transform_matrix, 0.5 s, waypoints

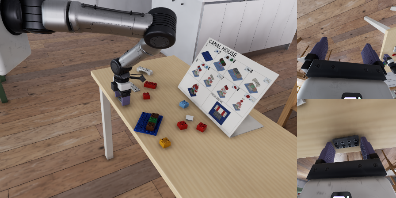R 234 -450 19, 0 0 -100, -84 -54 0, 71. L 521 177 300, 7 -6 -100, 7 -100 7, 94. Base. Camera -675 -606 640, 83 3 -56, 6 -100 5
right matrix: 0.539 -0.842 -0.002 0.234 -0.842 -0.539 0.000 -0.450 -0.001 0.001 -1.000 0.019; gripper: 0.071
left matrix: 0.995 0.067 0.073 0.521 0.072 -0.996 -0.062 0.177 0.068 0.067 -0.995 0.300; gripper: 0.094
base: 0.000 0.000 0.000

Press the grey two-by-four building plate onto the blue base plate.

right gripper: 0.017
